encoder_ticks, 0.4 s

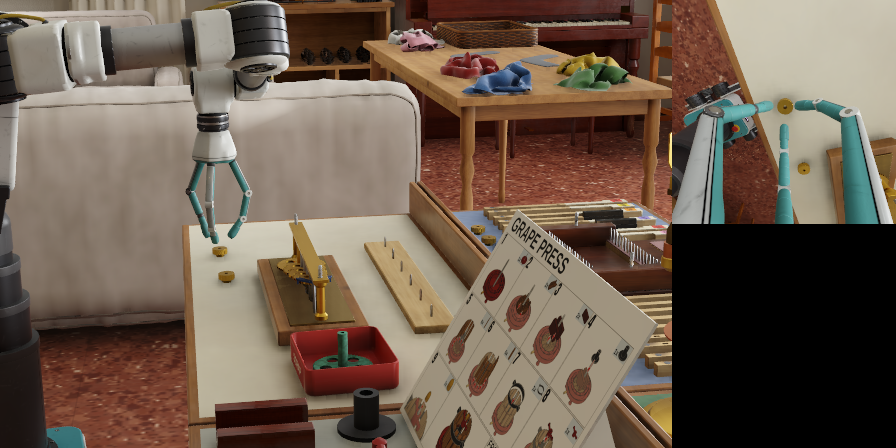R joints 103 12 -110 100 -88 71 -41, 429 81 44, 0 0 -100, 61 -79 0, 38, tips 0 -26 199, 22 13 199, -21 13 199. Torso joints 255. Camera 84 -1964 616, 26 93 -26, 96 -28 -2
3220,2190,802,3190,1051,2857,1577,38,0,-26,199,22,13,199,-21,13,199,255

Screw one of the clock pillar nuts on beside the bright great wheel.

3195,2181,787,3172,1029,2840,1575,38,0,-25,199,22,13,199,-22,13,199,255
